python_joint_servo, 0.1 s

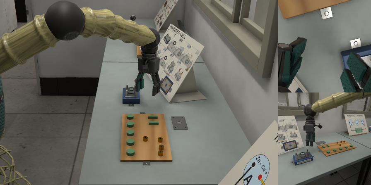R joints 123 7 52 81 -49 -67 -2, 804 103 90, 0 1 -100, -84 55 1, 68. Torso joints 468. Camera 681 -1275 728, 6 90 -43, 100 -5 2
arm.servo_j([2.145, 0.117, 0.910, 1.415, -0.851, -1.177, -0.042])
arm.gripper.move(0.068)
torso.move(0.468)

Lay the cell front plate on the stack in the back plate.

arm.servo_j([2.113, 0.164, 0.913, 1.367, -0.893, -1.214, -0.212])
